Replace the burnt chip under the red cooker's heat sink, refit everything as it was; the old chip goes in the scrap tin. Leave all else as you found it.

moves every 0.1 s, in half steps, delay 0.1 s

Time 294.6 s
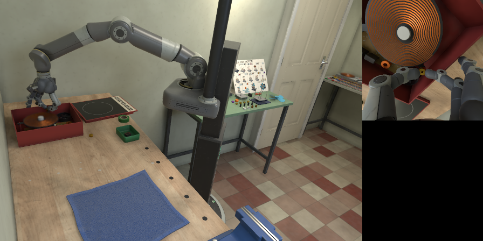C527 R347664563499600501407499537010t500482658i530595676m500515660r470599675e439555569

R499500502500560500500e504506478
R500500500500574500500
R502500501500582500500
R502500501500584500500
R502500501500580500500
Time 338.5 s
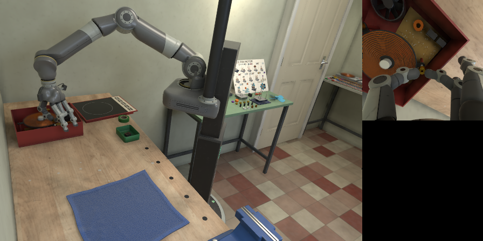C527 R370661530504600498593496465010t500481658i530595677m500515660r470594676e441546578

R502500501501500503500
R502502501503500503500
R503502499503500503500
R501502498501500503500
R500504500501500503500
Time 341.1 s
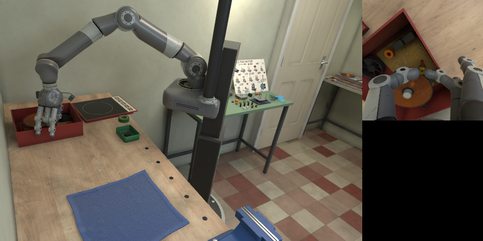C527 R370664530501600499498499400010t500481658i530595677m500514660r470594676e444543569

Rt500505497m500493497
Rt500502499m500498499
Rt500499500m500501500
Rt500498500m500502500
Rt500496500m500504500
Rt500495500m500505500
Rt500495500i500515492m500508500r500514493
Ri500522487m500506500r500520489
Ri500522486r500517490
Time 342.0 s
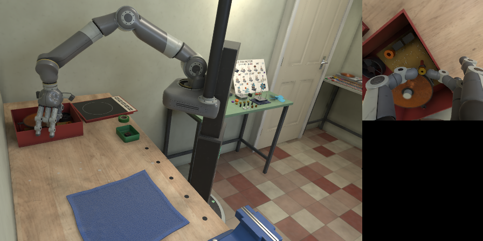C527 R370664530501600499499499400022t500476658i530602673m500521660r470601673e444543570

Ri500514490m500501500r500516489
Ri500510492r500512491
Ri500507494r500510492
hold
hold
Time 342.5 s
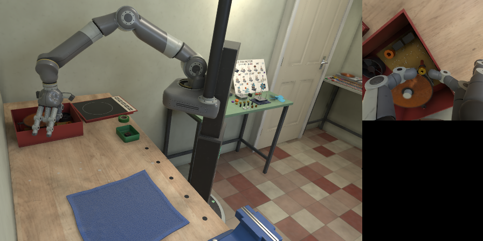C527 R370664530501600499499499400025t500475658i530623658m500523660r470623659e444543570

R500482500t500492500m500508500
R500464500500494500500t500488501m500512501
R500466500500470500500
R499480502501444503500
R499492502501426503500
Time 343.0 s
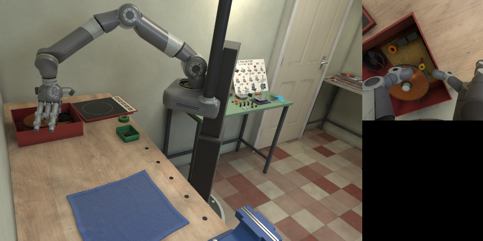C527 R370658530501600500515499401046t500465659i530624657m500534661r470624657e446541571

R502496501500416500500
R502496501500412500500
R500498500500412500500
R500498500500418500500
R500498500500428500500
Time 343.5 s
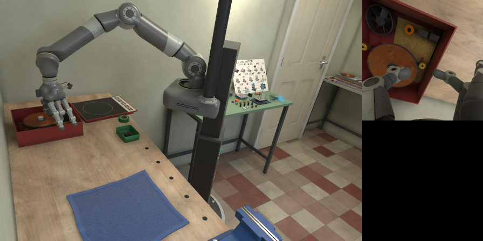C527 R370657530500600500582500443049t500462659i530624657m500535661r470624657e445541576

R499498502499444502500
R500500500499462502500
R502500501500482500500
R502500501
hold
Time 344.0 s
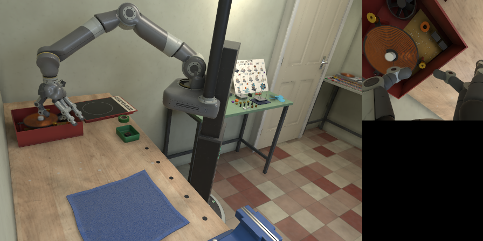C527 R370657530499600500598501479049t500462659i530624657m500535661r470624657e444542579

hold
Rt500502506i500502498m500492504r500502498
Rt500517504
Rt500517504m500492504
Rt500520501m500492503
Rt500516500m500492503
Rt500511500m500492503
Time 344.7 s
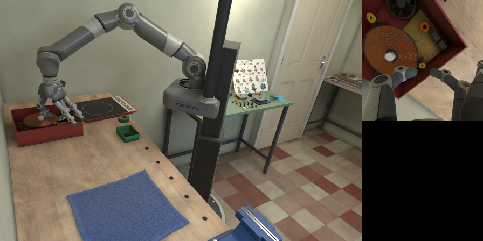C527 R370657530499600500598501478029t500475664i530626655m500527665r470626655e444542579

Rt500506501m500492503
Rt500502501m500492502
Rt500500501m500493502
Rt500499502m500497503
Rt500499502m500500503
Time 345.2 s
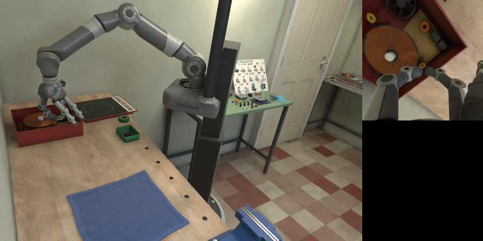C527 R370657530499600500598501478004t500487665i530626655m500515670r470626655e444542579

Rt500498503m500503504
Rt500497504m500504504
Rt500495505m500505504
Rt500494505m500504503
Rt500494505
Rt500496503
R500500500500498500500
R500504500500484500500
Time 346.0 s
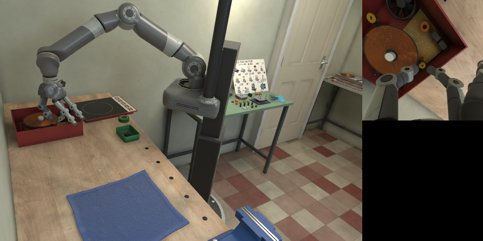C527 R370657530499600500598501478020t500477676i530626655m500521678r470626655e444542579

R499508502500466500500
R499510502501454498500
R500512500501448498500
R500516500500462500500
R500518500500482500500
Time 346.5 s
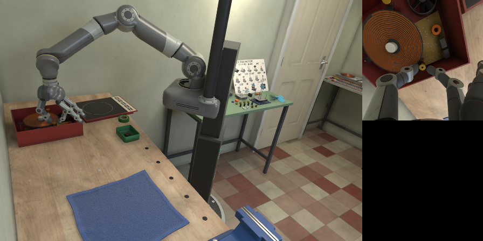C527 R370659530500600500599500515020t500477676i530626655m500521678r470626655e442544581

R500512500500494500500
R500504500
R500504500500500500500
Rt500499500
Rm500496501
Rt500507500m500491497
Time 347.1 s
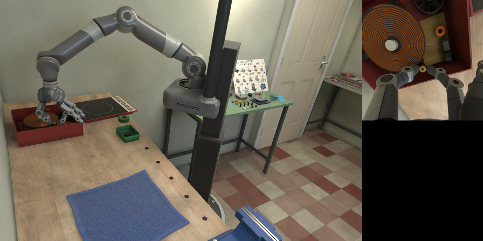C527 R370661530500600500598500520019t500478675i530626655m500521678r470626655e441546581

R502502501t500511497
Rm500491497
Rt500509497m500491497
hold
hold
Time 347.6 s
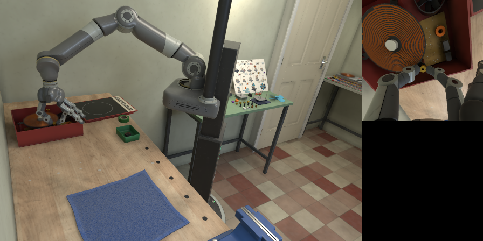C527 R370661530500600500598500520013t500482675i530626655m500518678r470626655e441546581

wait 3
R502504501500526500500t500507498
R502506501500554500500
R502506501501578498500
R502506501499596497500
R502506501499604497500
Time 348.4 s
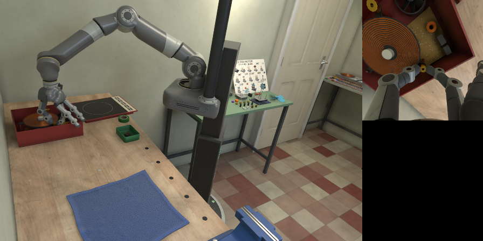C527 R370661530499600500599501484013t500482675i530626655m500518678r470626655e442545579

R504506501501606498500
R504506499501606498500
R504506499500606500500
R503506499500604500500
R503506499499604497500
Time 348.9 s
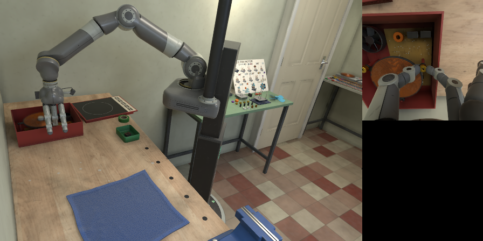C527 R370661531499600500541500409012t500482675i530626655m500518678r470626655e444542573

R503506499499606497500
R503506499500610500500
R501504498500610500500
R501504498500608500500
R501504498500610500500
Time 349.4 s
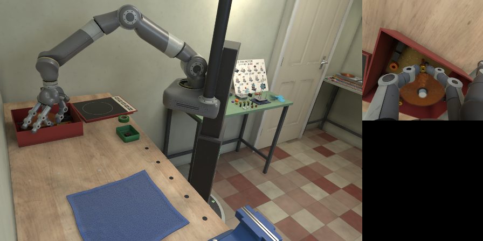C527 R370662531500600500444500417013t500482675i530626655m500518678r470626655e447541565

R501504498500610500500
R501504498500610500500
R500504500500610500500
R500504500500610500500
R500504500500610500500
